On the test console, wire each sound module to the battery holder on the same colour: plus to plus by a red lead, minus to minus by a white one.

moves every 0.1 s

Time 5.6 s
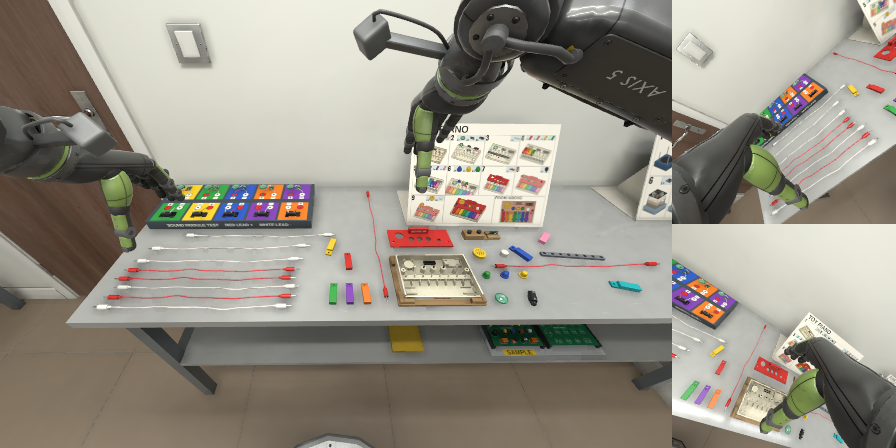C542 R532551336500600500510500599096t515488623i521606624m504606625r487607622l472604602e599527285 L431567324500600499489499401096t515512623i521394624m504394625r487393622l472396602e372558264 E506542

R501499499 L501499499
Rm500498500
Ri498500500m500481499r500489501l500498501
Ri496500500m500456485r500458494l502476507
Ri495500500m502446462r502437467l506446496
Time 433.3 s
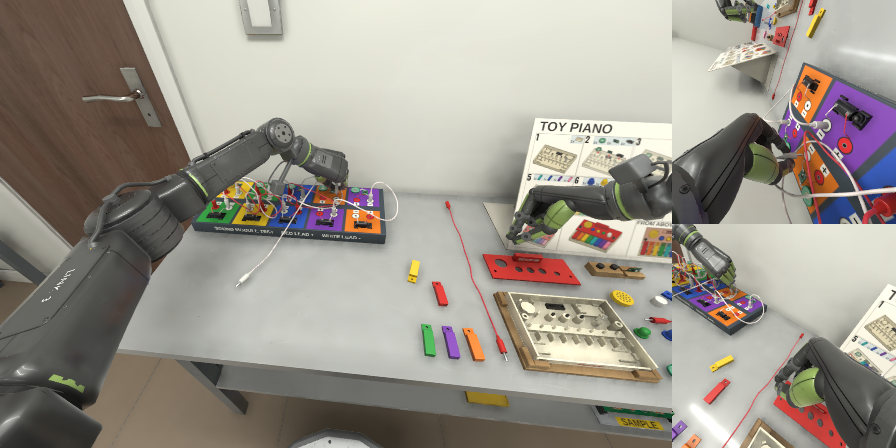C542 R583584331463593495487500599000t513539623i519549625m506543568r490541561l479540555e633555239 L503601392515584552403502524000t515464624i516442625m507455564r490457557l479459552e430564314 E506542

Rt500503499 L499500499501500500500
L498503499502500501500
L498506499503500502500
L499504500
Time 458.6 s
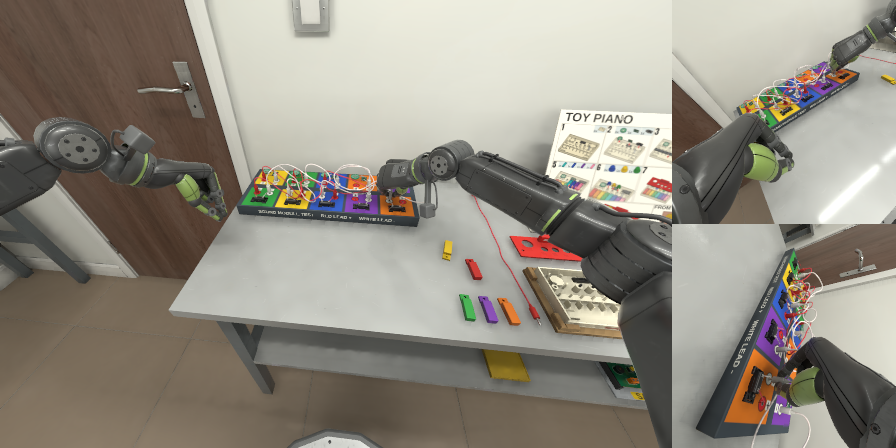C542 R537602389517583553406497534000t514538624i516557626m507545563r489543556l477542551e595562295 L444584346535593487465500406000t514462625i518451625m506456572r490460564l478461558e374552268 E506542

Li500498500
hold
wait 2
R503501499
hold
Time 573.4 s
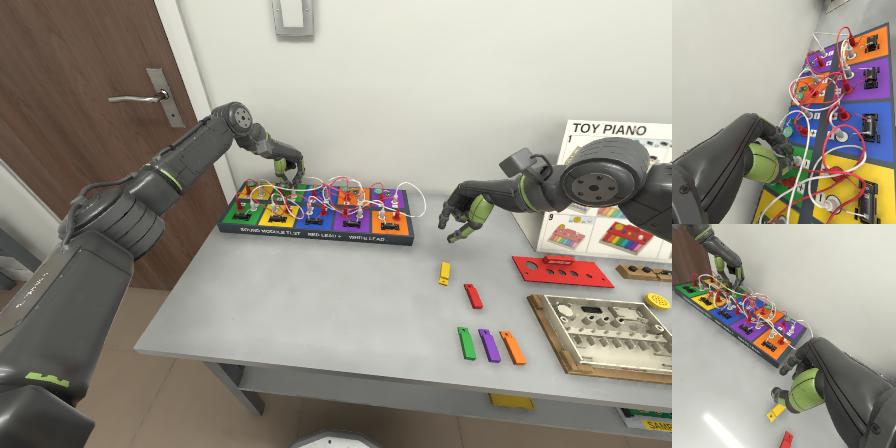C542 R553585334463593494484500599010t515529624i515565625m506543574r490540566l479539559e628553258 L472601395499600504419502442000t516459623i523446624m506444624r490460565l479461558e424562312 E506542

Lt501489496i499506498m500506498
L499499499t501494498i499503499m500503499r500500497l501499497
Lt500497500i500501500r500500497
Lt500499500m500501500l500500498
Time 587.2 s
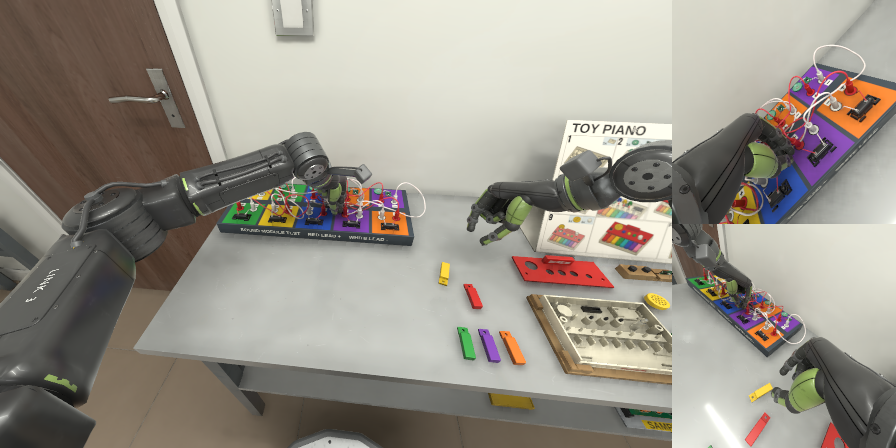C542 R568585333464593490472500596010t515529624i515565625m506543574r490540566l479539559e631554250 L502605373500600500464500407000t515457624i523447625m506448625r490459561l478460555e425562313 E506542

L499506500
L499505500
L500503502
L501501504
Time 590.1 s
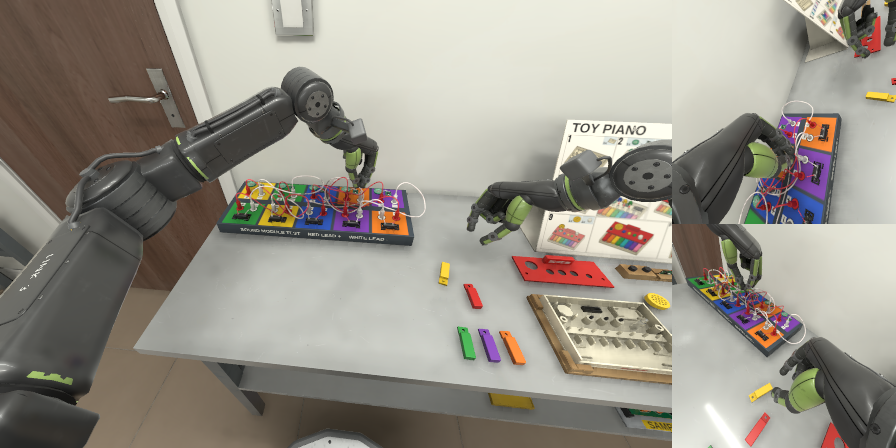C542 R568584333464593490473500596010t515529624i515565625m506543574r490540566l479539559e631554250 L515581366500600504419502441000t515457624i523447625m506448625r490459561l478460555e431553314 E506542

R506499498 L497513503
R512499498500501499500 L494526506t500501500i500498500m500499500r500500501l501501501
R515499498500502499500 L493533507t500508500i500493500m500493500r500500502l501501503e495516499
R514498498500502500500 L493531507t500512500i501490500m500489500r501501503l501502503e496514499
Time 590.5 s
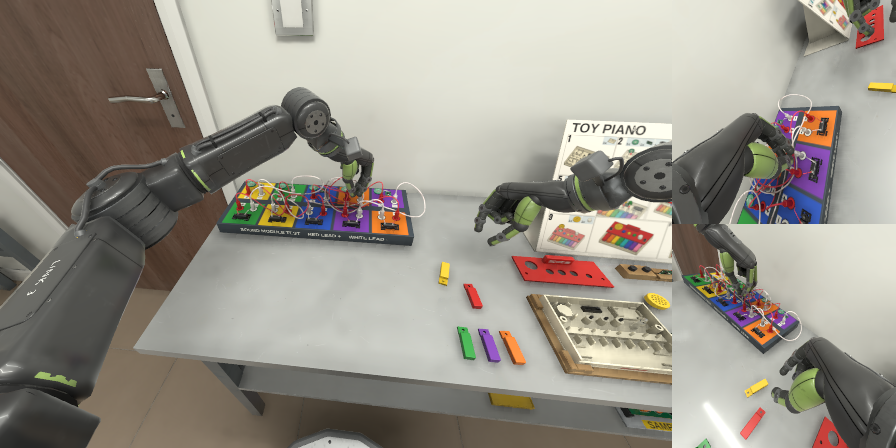C542 R572585333464593490474500597010t515529624i515565625m506543574r490540566l479539559e631555248 L513590369499600503419502441000t515459624i523445625m506446625r490459562l479460557e430558314 E506542

R515498497500502500500 L492526508t500511500i500492500m500490500r500501503e497512499
R515499497500502500500 L491521509r500500502l500500502
R515499497500502500500 L491514511i500498500r500500502
R514498497 L491509511
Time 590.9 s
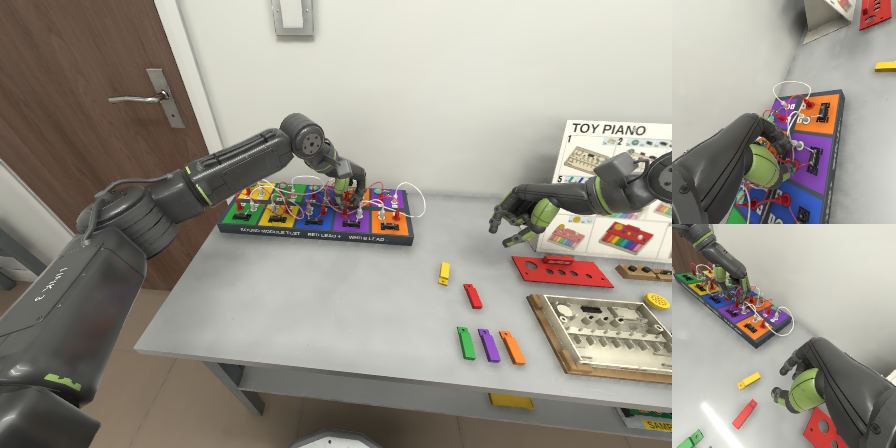C542 R579585332463593491477500597010t515529624i515565625m506543574r490540566l479539559e632555244 L510600373499600503419501441018t515470624i523437625m506436625r490460565l479461559e429563314 E506542

R508499498 L494503506r500500501
L497500501
hold
hold
L499500499t500496500i500504500m500504500
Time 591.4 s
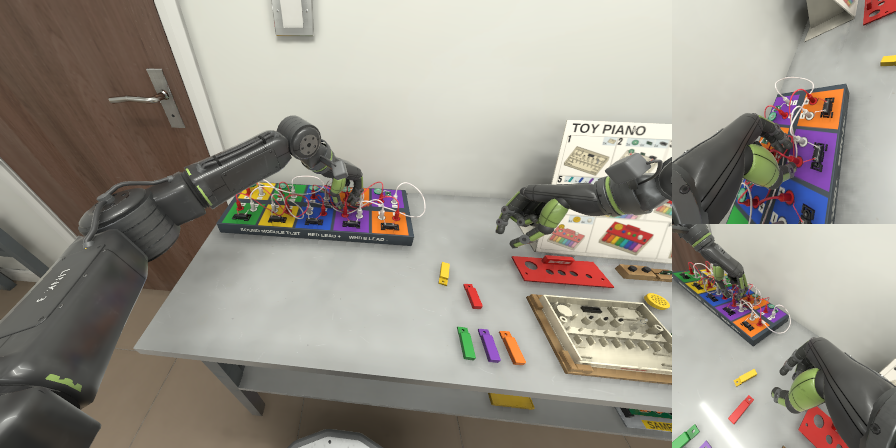C542 R581585332463593491477500597010t515529624i515565625m506543574r490540566l479539559e633555243 L509601375500600504419502441019t515470624i524436625m506436625r490460566l479461560e428563314 E506542

hold
Lt500496500i500504500m500504500
R499498499 Lt500496500i500504500m500504500
Lt500497499i500502499m500501499r500500499
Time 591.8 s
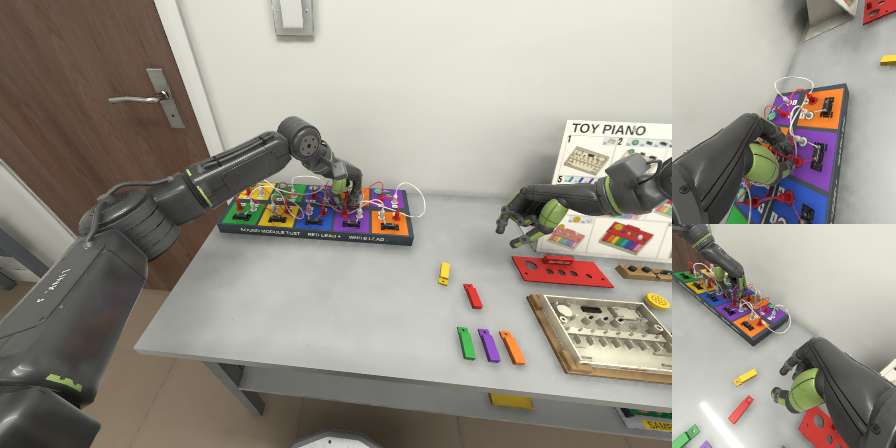C542 R581585332463593491477500597010t515529624i515565625m506543574r490540566l479539559e633555243 L509601375499600504419502441008t515465624i524442625m506442625r490460566l479461560e428563314 E506542

Lt500498500i500502500m500502500r500499500
Lt500495500i498503500m499505499
Li498503500m499504500
Li498504499m499504499
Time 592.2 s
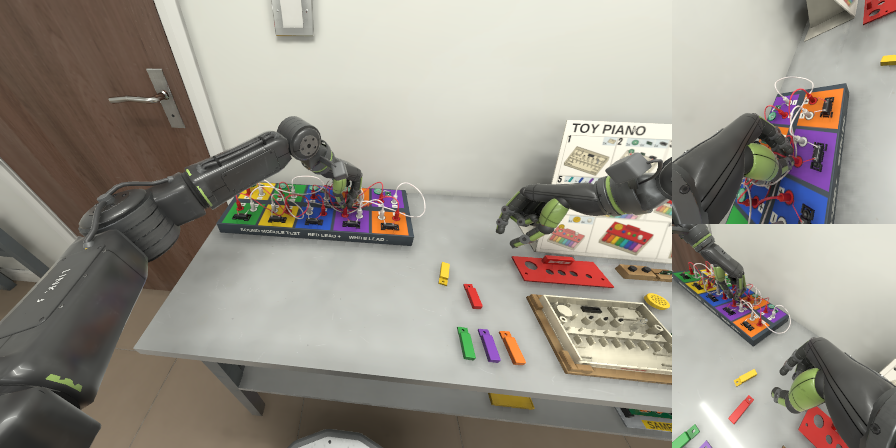C542 R581585332463593491477500597010t515529624i515565625m506543574r490540566l479539559e633555243 L509601375499600504419502441000t516460624i522445625m505446624r490459566l479461560e428563314 E506542

Li499504499m499502499
hold
hold
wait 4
L499502499
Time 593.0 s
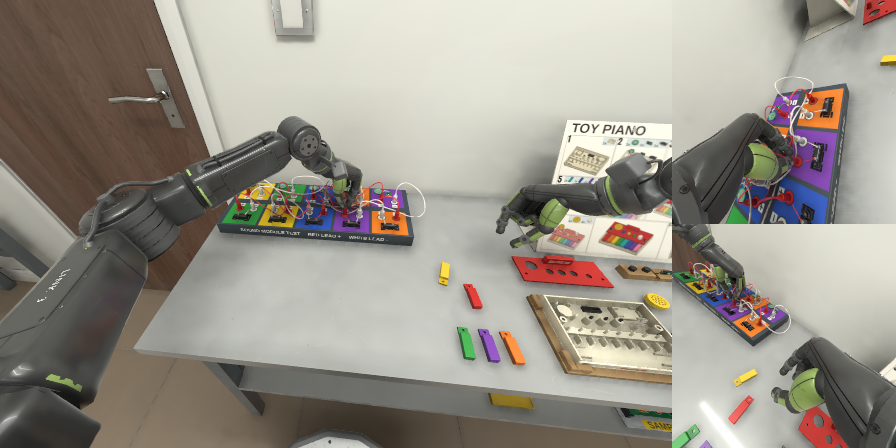C542 R581585332463593491477500597010t515529624i515565625m506543574r490540566l479539559e633555243 L509601375499600504419502441000t515460624i521448624m504447624r490459566l479461560e428563314 E506542

L499504499
L498505499
L498505499t500498499
L498506499t500497499m500501500
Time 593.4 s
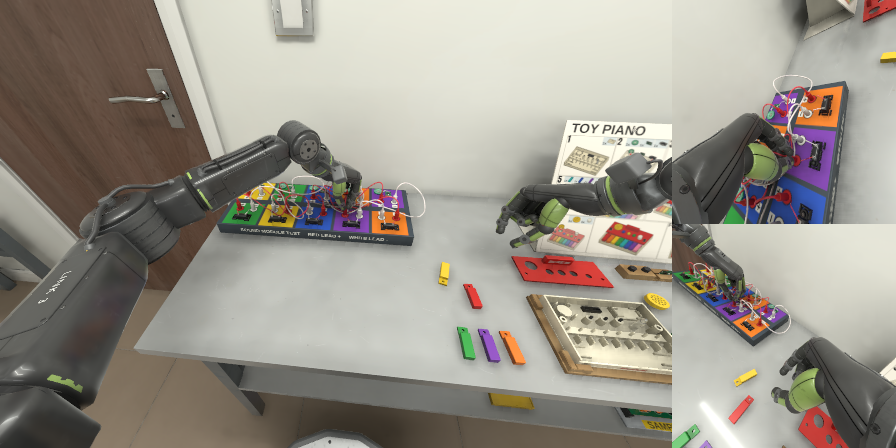C542 R581585332463593491477500597010t515529624i515565625m506543574r490540566l479539559e633555243 L508603375500600504419502441000t515460624i521448624m504448623r490459566l479461560e428564314 E506542

L498508499t500496498
L498509499t500495498m499501501
L498510499m499501501
Lt500494499i499500500
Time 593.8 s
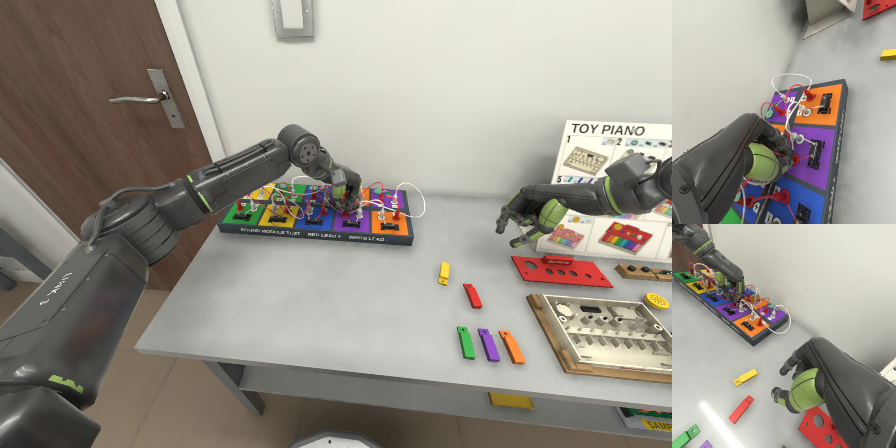C542 R581585332463593491477500597010t515529624i515565625m506543574r490540566l479539559e633555244 L508605375500600504419503441000t516458623i521448624m504451622r490459566l479461560e428566314 E506542

L499507499t499495499m500497502
L499507499
Lt498501500m501496501
Lt499511501i503492501m502489503
L499505499t499517501i503486501m503482503
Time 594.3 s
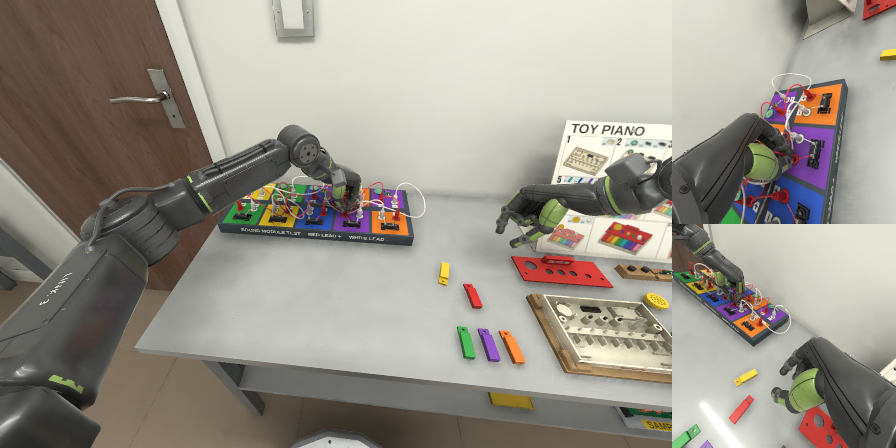C542 R581585332463593491477500597010t515529624i515565625m506543574r490540566l479539559e633555244 L508605375500600504419503441000t516460624i522446624m504449622r490459566l479461560e428566314 E506542

L500503499t499517501i504484501m503479504
L501500499t500507500i502488500m503483502
L499493499t500499500i500499500m501498500
L498487498i499504500m499505499
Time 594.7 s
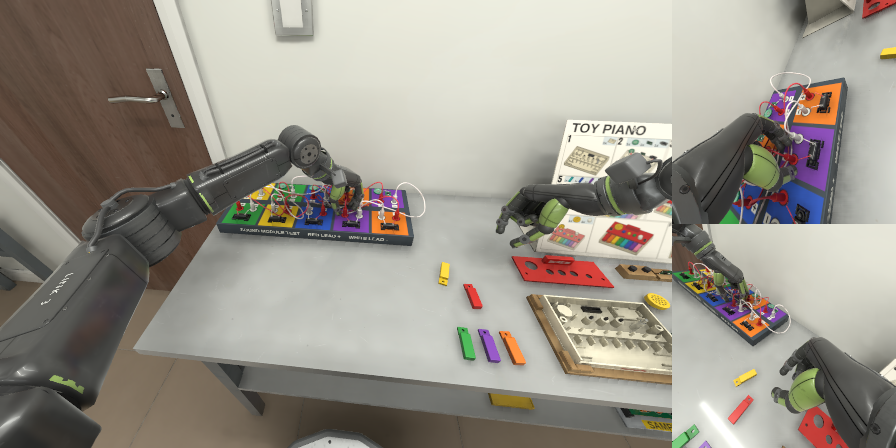C542 R581585332463593491477500597010t515529624i515565625m506543574r490540566l479539559e633555243 L508605374499600503419502441029t515474624i525431625m508428626r490459566l479461560e428565313 E506542

L499481498m499507500
L500474498m499504500
L500469498
L499464498
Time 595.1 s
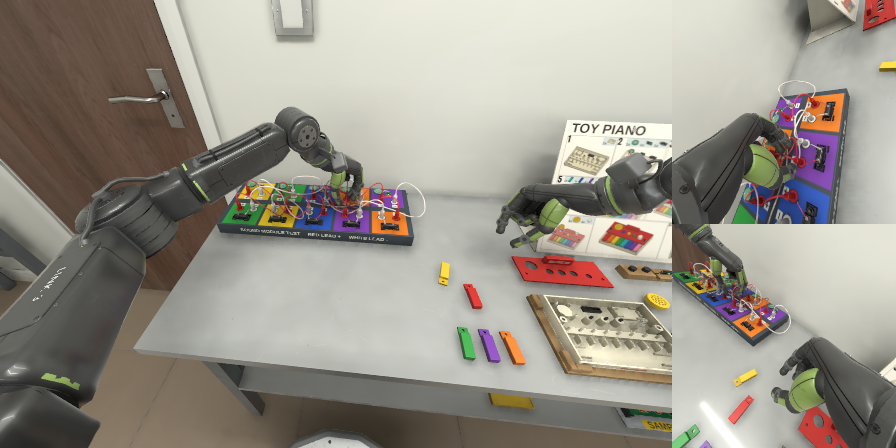C542 R581585332463593491477500597010t515529624i515565625m506543574r490540566l479539559e633555243 L508595374499600504419502441021t515471624i524435625m506435626r490459566l479461560e428561314 E506542

L499465497e503480502
L499477498
L499491499
hold
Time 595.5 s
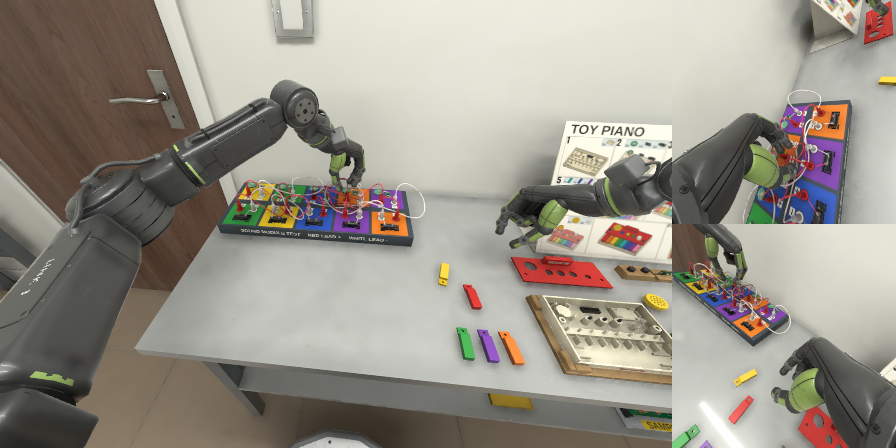C542 R581585332463593491477500597010t515529624i515565625m506543574r490540566l479539559e633555243 L508586374499600504419502441021t515471625i524435625m506435626r490459566l479461560e429556314 E506542

hold
R493498500500505500500t500495500i500505500 L478495487498490496500t500505500i500495500m500495500
R488498500500510500500 L457491475496481492500
R483498499501512499500 L445490471495477490500r500501500
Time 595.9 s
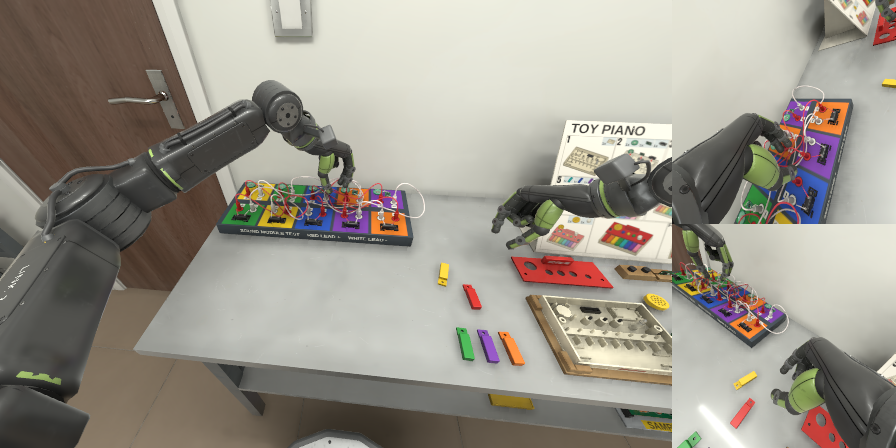C542 R579585332463593494484500599016t515525624i515568625m506543574r490540566l479539559e632555243 L500584369504600501428504431029t515475625i524432625m506431626r490459566l479461560e417557311 E506542

R484498500501512499500 L447491470494476490500
R486499501500511500500 L448493471493475490500
R487499501500511501500 L449497471493475490500e449500463
R485499500500512500500e498497506 L449501471493475489500e454502459
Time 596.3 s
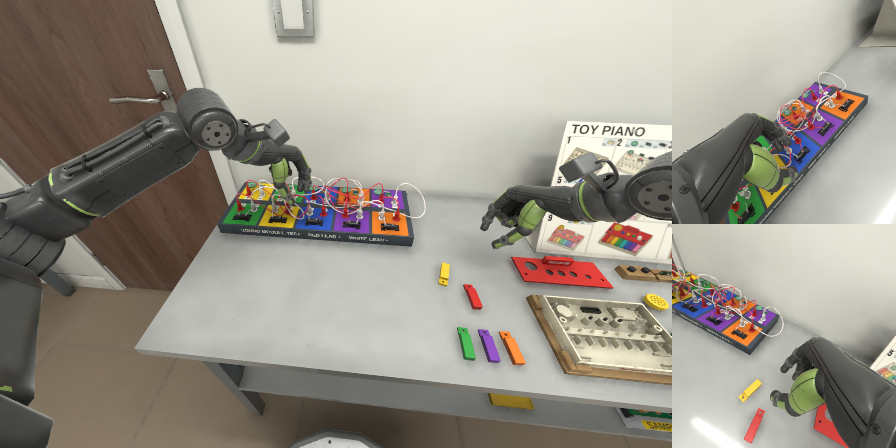C542 R573585333462593500501500600018t515524624i515570625m506543574r490540566l479539559e633554244 L479581357520598498458506409031t515476625i524430625m506430626r490460566l479461560e395558297 E506542

R485499499500512500500 L450504470493474489500e456504455
R485498500501511500500 L452508471493474489500
R486500500500511500500 L456510473494476490500
R492498500500507500500 L473505483496485494500
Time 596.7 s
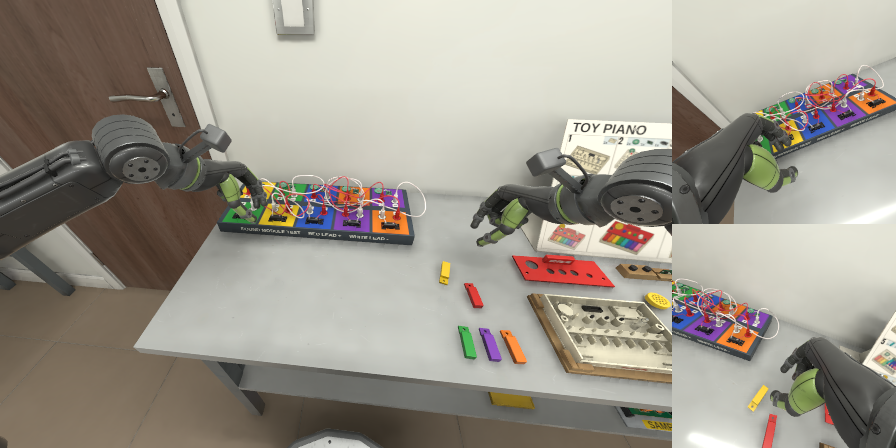C542 R567584333463593507518500598018t515524624i515570625m506543574r490540566l479539559e632553249 L459583346536593500495502400031t515476625i524430625m506430626r490460566l479461560e379559278 E506542

R498499500
L500500499
hold
L500499500
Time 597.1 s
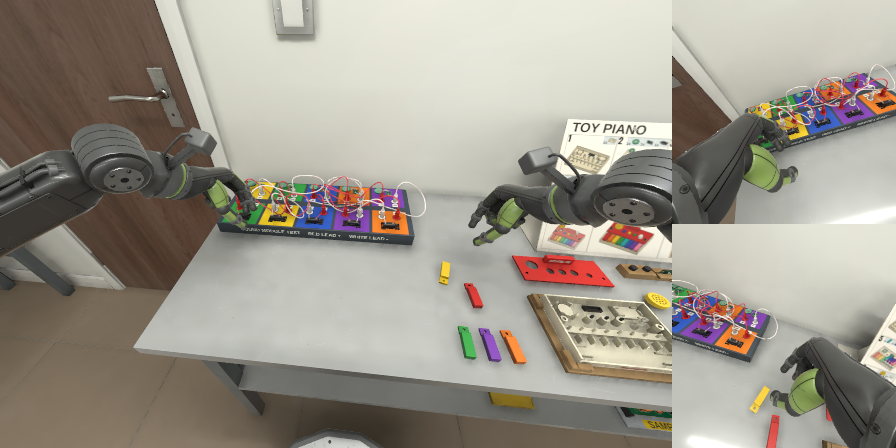C542 R566584333463593508520500598018t515524624i515570625m506543574r490540566l479539559e631553249 L457584344538593500500500400031t515476625i524430625m506430626r490460566l479461560e377559275 E506542

hold
E492500
E468500
E436500
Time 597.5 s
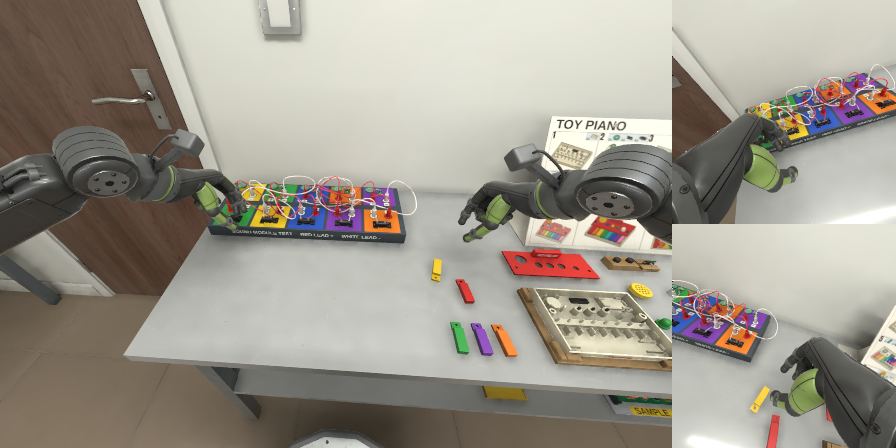C542 R559584338463593505513500599018t515524624i515570625m506543574r490540566l479539559e630553258 L449584341537593502506500400031t515476625i524430625m506430626r490460566l479461560e374559267 E502542

E408500
E397500
E407500
E436500
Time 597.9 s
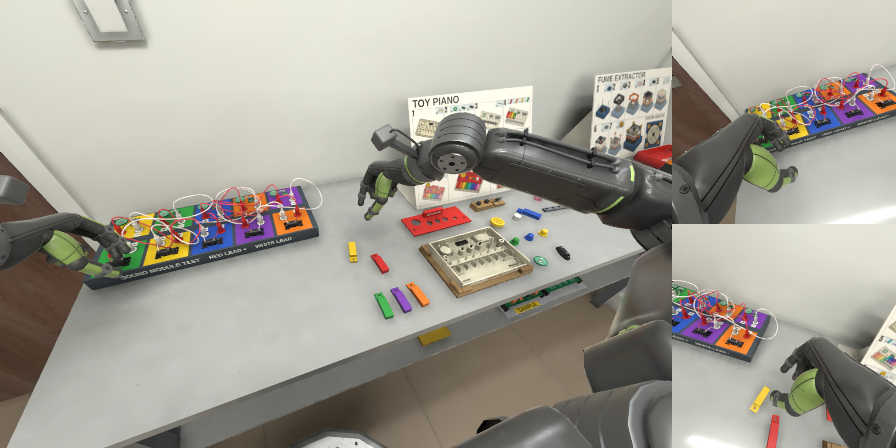C542 R510584352464593490473500596018t515524624i515570625m506543574r490540566l479539559e606553306 L408584312534593517545500411031t515476625i524430625m506430626r490460566l479461560e368559214 E479542

hold
hold
hold
R500499499
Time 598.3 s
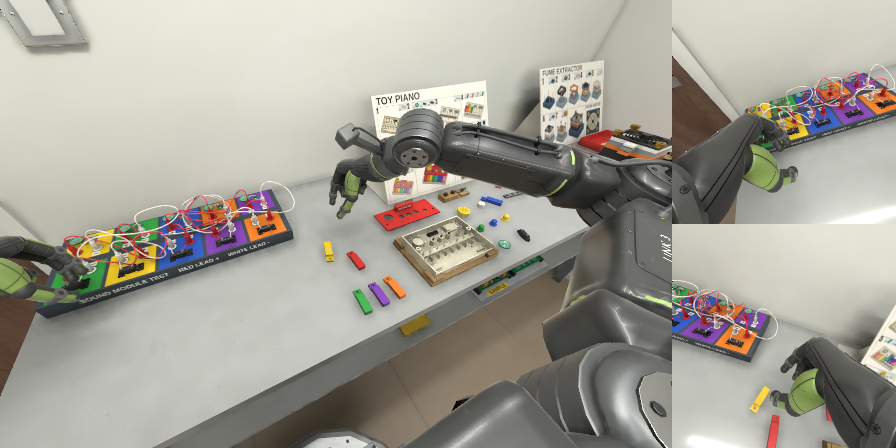C542 R501584352465593487466500594018t515524624i515570625m506543574r490540566l479539559e600553314 L401584304532593519552500414031t515476625i524430625m506430626r490460566l479461560e370559204 E474542

hold
hold
hold
hold
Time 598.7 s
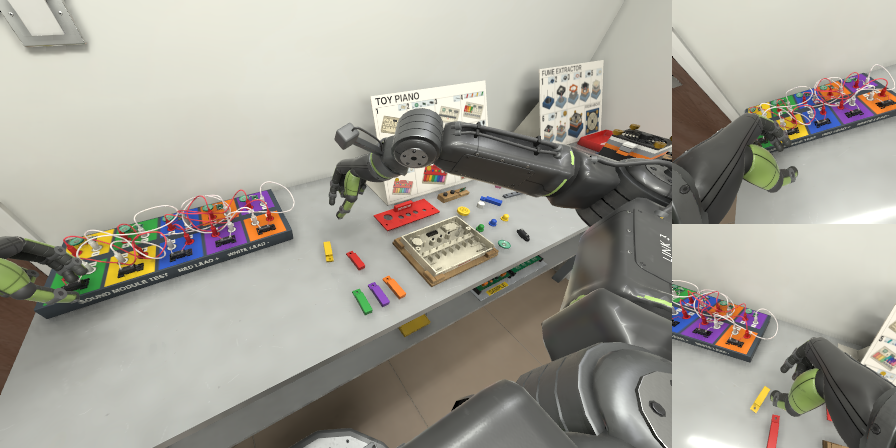C542 R501584352465593487466500594018t515524624i515570625m506543574r490540566l479539559e600553314 L401584304532593519552500415031t515476625i524430625m506430626r490460566l479461560e370559204 E474542

hold
hold
hold
hold
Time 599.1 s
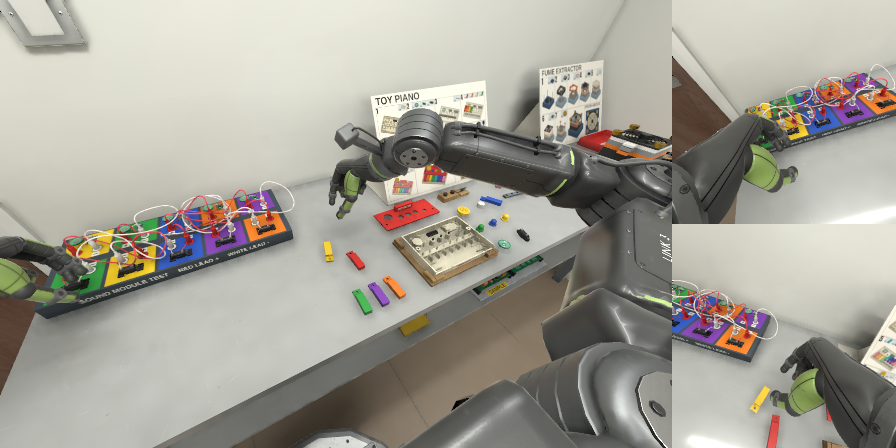C542 R501584352465593487466500594018t515524624i515570625m506543574r490540566l479539559e600553314 L401584304532593519552500415031t515476625i524430625m506430626r490460566l479461560e370559204 E474542

done
